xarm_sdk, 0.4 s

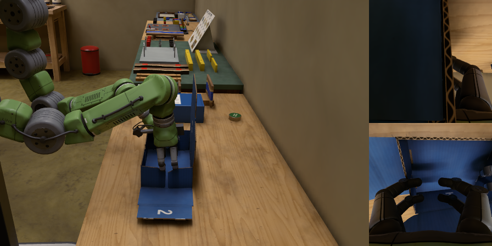R 550 -92 68, 13 16 -98, 2 99 17, 29, tips 19 -23 131, 18 22 131, -18 22 131, -18 -22 130. L 579 96 39, 69 -4 -72, 5 100 0, 9, tips 18 12 129, 18 -12 128, -18 -11 126, -18 12 127. Base. Camera 516 -962 603, 8 90 -42, 100 -7 4
right.set_servo_cartesian([550.4, -91.5, 68.1, 170.2, 7.1, 177.6])
right.set_gripper_position(192)
right.move_thumb(18.7, -22.6, 130.9)
right.move_index(18.4, 21.9, 130.5)
right.move_middle(-18.4, 21.9, 130.6)
right.move_ring(-18.4, -21.5, 130.4)
left.set_servo_cartesian([579.2, 95.9, 38.7, -179.7, 43.9, 177.4])
left.set_gripper_position(57)
left.move_thumb(18.5, 12.3, 128.6)
left.move_index(18.4, -12.2, 127.6)
left.move_middle(-18.4, -10.8, 126.3)
left.move_ring(-18.4, 12.3, 126.7)
base.move(0.0, 0.0, 0.0)

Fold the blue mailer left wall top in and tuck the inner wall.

right.set_servo_cartesian([546.3, -90.7, 57.3, 168.9, 6.3, 177.4])
right.set_gripper_position(202)
right.move_thumb(18.9, -24.6, 132.1)
right.move_index(18.4, 22.0, 130.4)
right.move_middle(-18.4, 22.0, 130.5)
right.move_ring(-18.4, -22.9, 131.7)
left.set_servo_cartesian([579.0, 95.8, 13.3, -180.1, 44.0, 177.3])
left.set_gripper_position(3)
left.move_thumb(18.3, 12.3, 127.7)
left.move_index(18.4, -6.1, 123.6)
left.move_middle(-18.4, -3.4, 120.5)
left.move_ring(-18.4, 4.9, 124.2)
base.move(0.0, 0.1, 0.0)
